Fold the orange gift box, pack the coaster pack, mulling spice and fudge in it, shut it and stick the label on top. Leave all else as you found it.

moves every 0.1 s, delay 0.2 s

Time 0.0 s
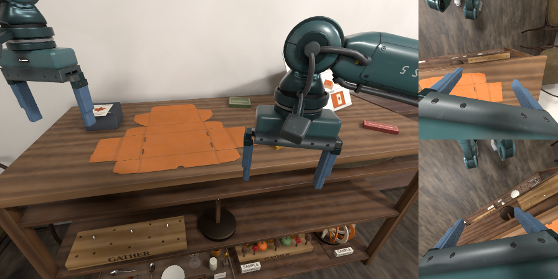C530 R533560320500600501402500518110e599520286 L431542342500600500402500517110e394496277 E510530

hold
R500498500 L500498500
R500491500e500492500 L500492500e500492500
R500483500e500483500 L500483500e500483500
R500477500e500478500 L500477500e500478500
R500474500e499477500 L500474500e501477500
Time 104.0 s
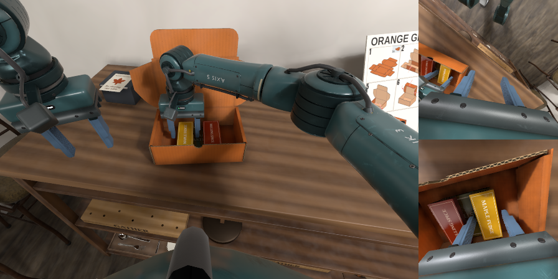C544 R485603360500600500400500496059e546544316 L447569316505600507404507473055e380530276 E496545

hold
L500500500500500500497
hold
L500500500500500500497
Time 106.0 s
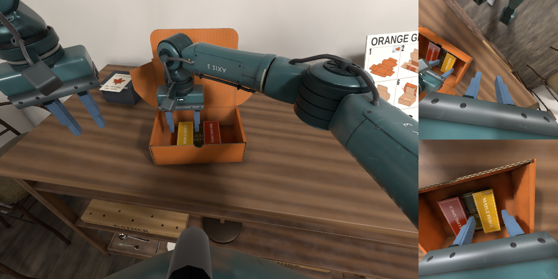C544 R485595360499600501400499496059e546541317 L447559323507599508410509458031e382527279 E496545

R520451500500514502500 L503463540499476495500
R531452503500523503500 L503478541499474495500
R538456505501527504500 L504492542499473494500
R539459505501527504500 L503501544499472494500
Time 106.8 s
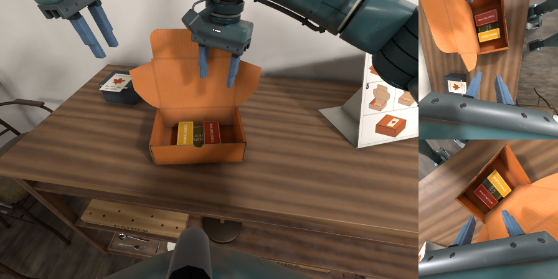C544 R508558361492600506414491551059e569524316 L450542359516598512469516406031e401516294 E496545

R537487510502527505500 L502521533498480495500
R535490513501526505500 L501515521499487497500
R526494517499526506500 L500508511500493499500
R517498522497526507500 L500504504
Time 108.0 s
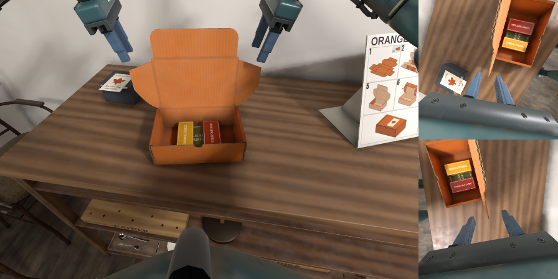C544 R533551381479597513497486599059e581523313 L452552376519597515507514401031e413520302 E496545

R501507496500500500471 L503507496500501499500
R501515493 L506515493500502499500
R499521494 L506521495
R497523495 L505524497
R497519492 L504519492
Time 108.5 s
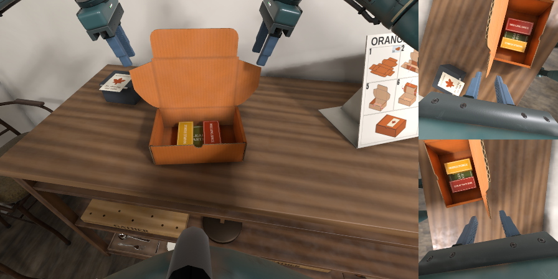C544 R533554379479597513496486599045e583525312 L453555375520597514505514401031e411522301 E496545

R498511488 L503510488
R499503490 L501504491
L500501497
R500500500 L500500500500500500500
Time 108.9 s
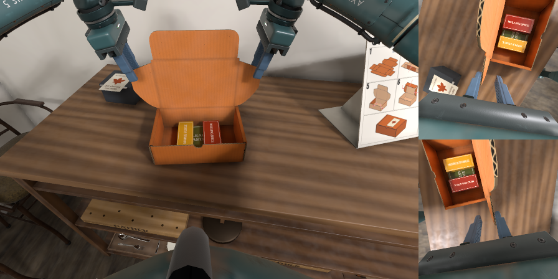C544 R532562376479597513496486599030e588529311 L455563371520597515505514401031e407527300 E496545

hold
R500500500500500500470 L500500500500500500469
L500500500
hold
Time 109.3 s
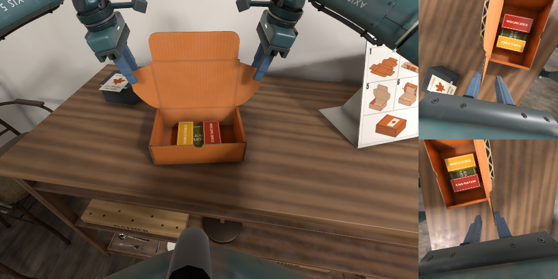C544 R532562375479597513496486599030e588529311 L455563371520597515505514401031e406527300 E496545

hold
hold
hold
R500500499500501500500 L501500499
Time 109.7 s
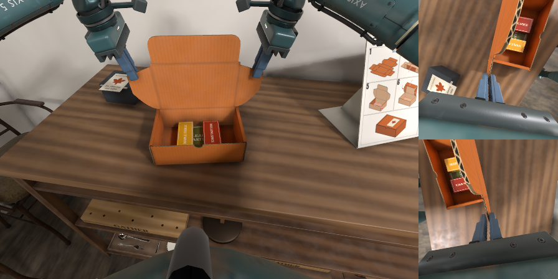C544 R532562375479597513497486599003e589529311 L455563371520597515505514401003e406527300 E496545

R499500498500505501500 L501500498500496499500
R499501496500509501500e506497497 L502500496501491499500
R498501494501514502500 L503501494502485498500
R497502492501519503500 L504501492502481497500
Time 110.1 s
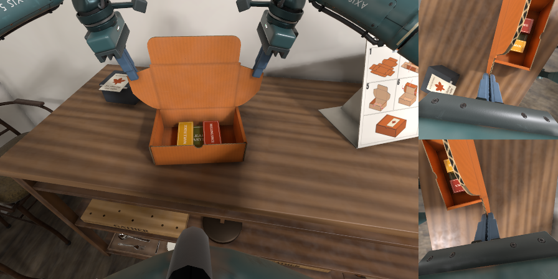C544 R532562374479597514502486599002e590529310 L455563370520597516510514401002e405527299 E496545

R497502491501521503500 L505501492501479496500
R496502491501522504500 L505501492501479496500
R496502491501522504500 L505502492502478496500e491496493
R495502492501522504500 L506502492502478495500
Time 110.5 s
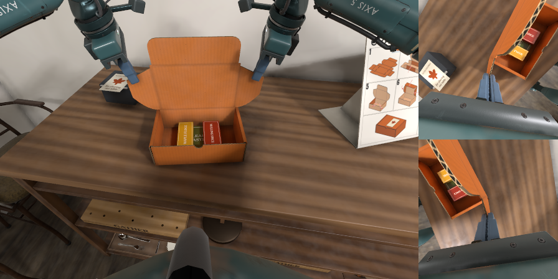C544 R532563371479596521526484595002e594529308 L456564367519596523534515407002e401527297 E496545

R494502492501522504500 L506502492503478495500
R494503492502521505500 L507502492503479495500
R494503491502521505500 L507502493503480495500
R494502492502521505500 L507502493503479495500
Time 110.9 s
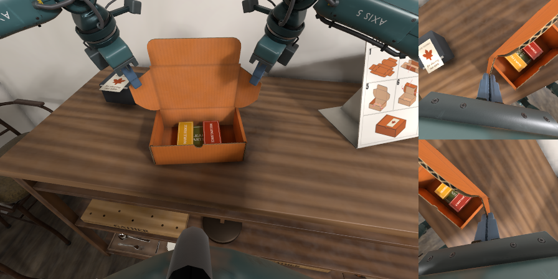C544 R530564368482594530557485581002e598529306 L457564364515594532564516424002e397526294 E496545

R494503492502521505500 L507502493503479494500
R494503492502521505500 L507502493504479494500
R494503493503521505500 L507502494504479494500
R494503494503521506500 L507502495504479494500
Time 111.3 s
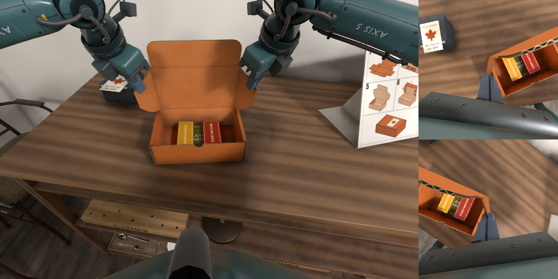C544 R527565364487591540583487555002e599530306 L460566360509591541587513453002e396526293 E496545

R494503494503521506500 L507503495504479494500
R494504494503521506500 L507503495504479493500
R494504494504521507500 L507504495505479493500
R494505494505520507500 L506505495506480493500
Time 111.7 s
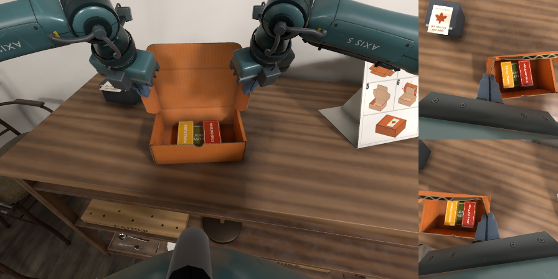C544 R525566361493588547595492529002e597530307 L463567358503588548597508479002e397526294 E496545

R496507493507517506500 L505506493508484494500
R497509492510513505500e500503500 L503508491511488496500e499503500
R501512490514504502500 L500511490514496499500e494505496
R504513489516497498500 L497513489516503503500e489509493
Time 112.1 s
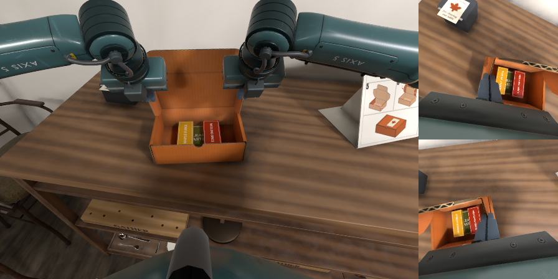C544 R522568358498582556600501501002e595532308 L467569355497583556600499507002e399528295 E496545

R505511491513495497500 L496511490513505504500e489510493
R504508494508496497500 L497508493508504503500e492507495
R503504497504498498500 L498504497504502502500e495501497
Le499501499
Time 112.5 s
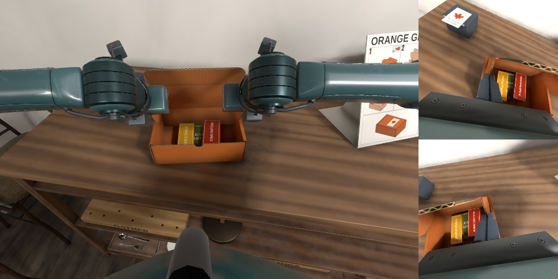C544 R522573354497568573600500503002e598535306 L467574351496568573600500505002e396531293 E496545

hold
hold
L498500500500499500534
hold
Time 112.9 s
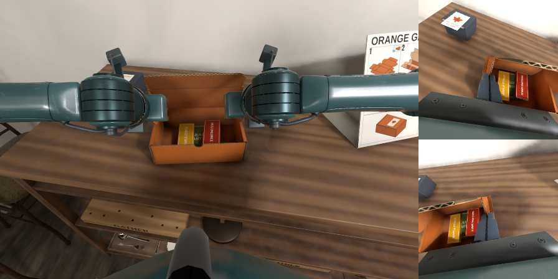C544 R522574353497565576600499505002e599535306 L467574350497566575600501503002e395531293 E496545

L500500500
hold
hold
hold
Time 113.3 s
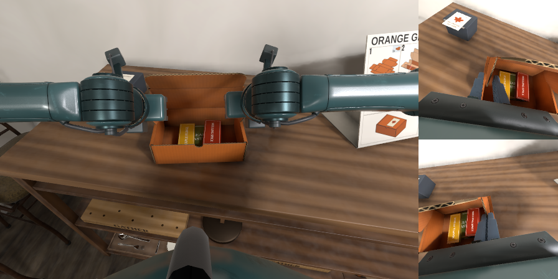C544 R523574353497566575600498505002e599535306 L466574350496565575600501504025e395531293 E496545

L500499499
L500494493
L498489488
L488489488
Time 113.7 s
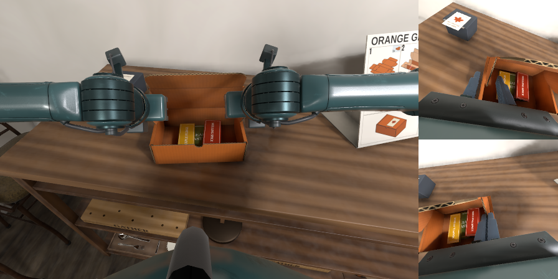C544 R523574353497566575600498505002e599535306 L466574350496566575600501504036e395531293 E496545

L477491493
L468492507498500500500
L465492522496500499500
L464490536494500499500e489492485
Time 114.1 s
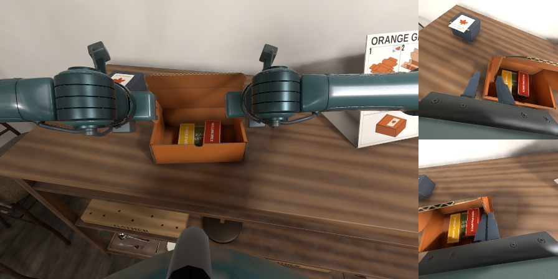C544 R523574353497566575600498505002e599535306 L461570345496565576600501504036e390530288 E496545

L464488546492499500500
L471489552490499500500
L485492553488499499500
L514499545488499499500
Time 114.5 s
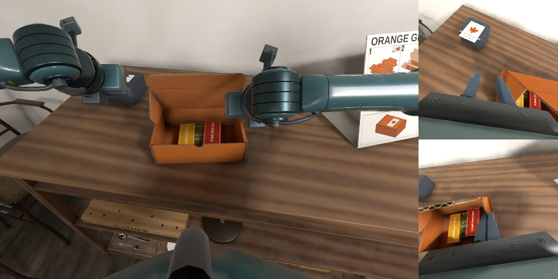C544 R523574353497566575600498505002e599535306 L445566360496572569600501505036e384528282 E496545

L542507534489500499500
L558512521491501499500
L563514513492501499500
L564518505489500500500
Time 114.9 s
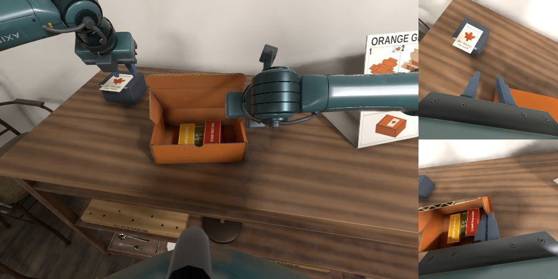C544 R523574353498566575600498505002e599535306 L449565380497584555600500505036e399526295 E496545

L562521499486500500500
L557523494485500499500
L549527491486500499500
L529530493492500500500
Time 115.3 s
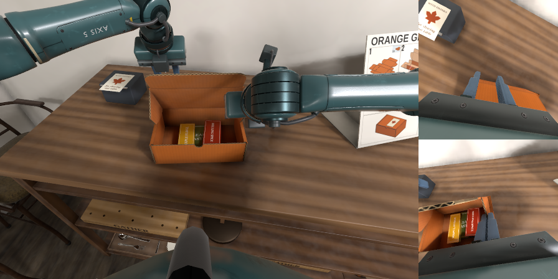C544 R523574353498566575600498505002e599535306 L477572383498592539600500505036e425527307 E496545

L511532496499500500500
L501527499
L500521500
L500511501
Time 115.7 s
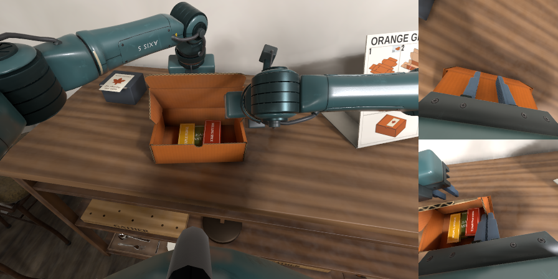C544 R523574353497566575600498505002e599535306 L491585380499596527600500505036e440533310 E496545

hold
hold
hold
L500500500500500500500
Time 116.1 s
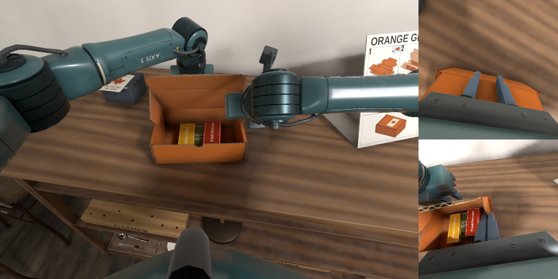C544 R523574353497565576600498505002e599536306 L491590380499596527600500505036e440536310 E496545

hold
hold
hold
L500500500500500500500
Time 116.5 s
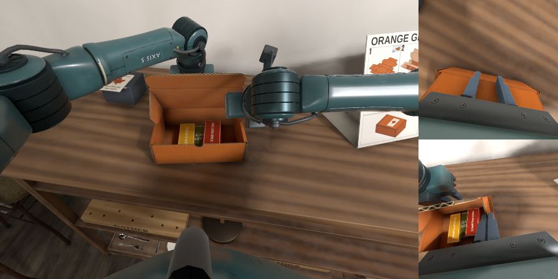C544 R523574353497566575600498505002e599535306 L491590380499597526600500505036e440536310 E496545

hold
hold
hold
R500500500501500501534 L500500500500500500540
L500500500500500500540
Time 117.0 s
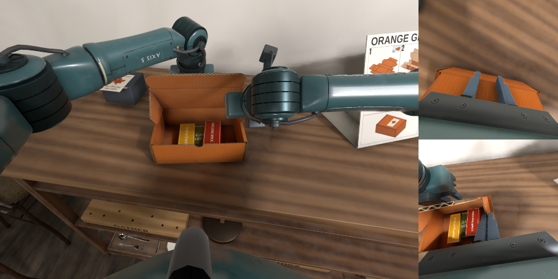C544 R523574353497566575600498505002e599535306 L491590380499597526600500505036e441536310 E496545

R500500500500500500500 L500500500501500500540
L500500500501500500540
L500500500500500500540
L500500500500500500536
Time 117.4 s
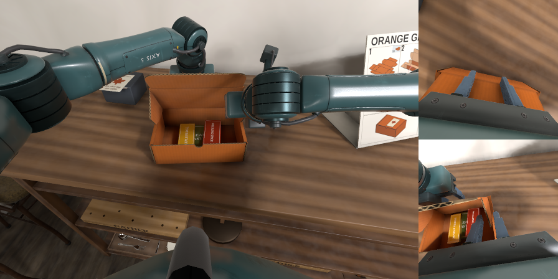C544 R523574353497566575600499505029e599535306 L491590380499597526600500504060e440536310 E496545

hold
hold
hold
hold
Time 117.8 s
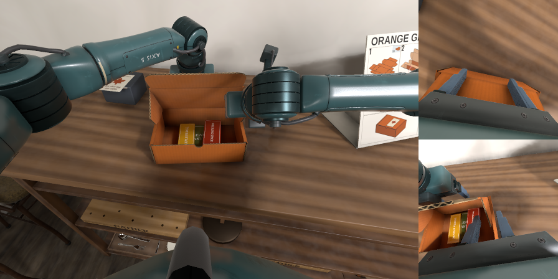C544 R523574353497566575600499505036e599535306 L491590380499597526600500504096e441536310 E496545

hold
R500497496
R500492490
R507489489
R518490492
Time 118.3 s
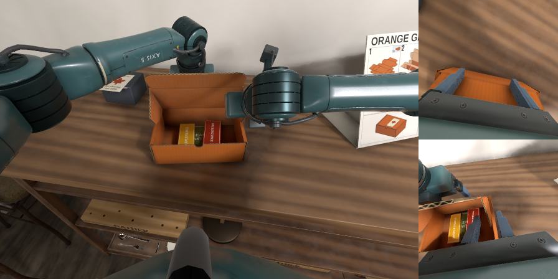C544 R523573353497566575600499505036e599535306 L491590380499597525600500504100e441536310 E496545

R518492492495500500500
R509493487487500500500
R495493482480501499500
R482492478475501499500
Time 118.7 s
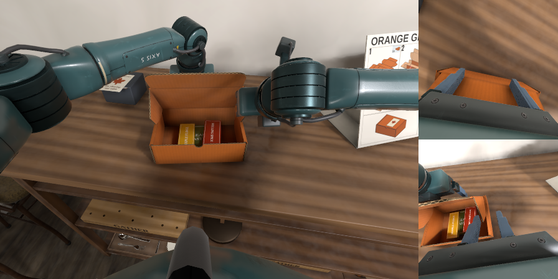C544 R529569347497570571600499505036e605532302 L491590380499597526600500504100e440536310 E496545

R474491475472501499500 L500506502503499500500
R472490473472500499500e465485517 L499515505505499500500
R473490473473500499500 L499522507505500500500
R474490474474501499500 L499524508505500500500
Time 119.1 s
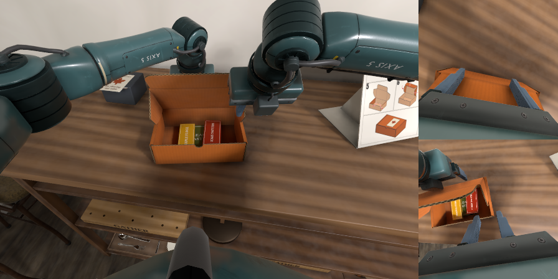C544 R520565338498592540600500504036e593526308 L491592380499596528600500505100e440537310 E496545

R478492478477501499500e473487508 L500523508505500500500
R485494485484500499500e483486503 L499520508505500501500
R492496492491500500500 L500518507504500500500
R497499497 L500516507504500500500
